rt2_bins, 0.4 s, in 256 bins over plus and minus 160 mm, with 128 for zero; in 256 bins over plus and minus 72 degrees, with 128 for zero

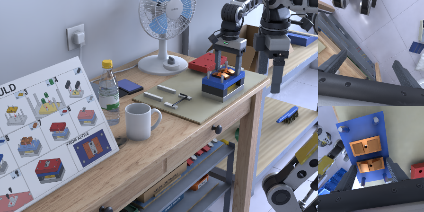R 338 -290 95, 1 0 -100, 76 -65 0, 70. L 339 220 283, 0 0 -100, 0 100 0, 110. Base. Camera 668 1279 754, -5 -89 -46, -100 5 0

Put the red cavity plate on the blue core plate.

0 128 128 132 128 128 128 81 128 128 128 128 128 128 0 128 128 128
